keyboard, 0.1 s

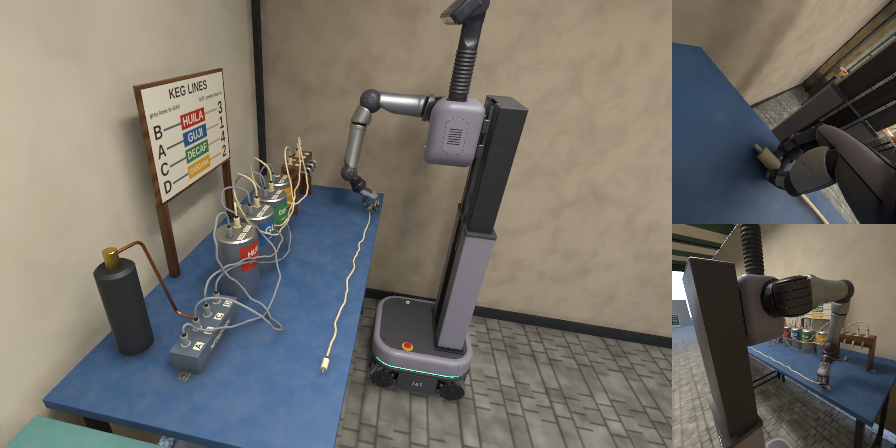R 188 713 1447, 5 100 8, 99 -4 -10, 10, tips 13 28 104, 19 52 105, 5 48 105, -8 34 50. Base. Camera 726, 3 48 88, 100 -5 0

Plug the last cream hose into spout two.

> x10 ring 0 0 -1
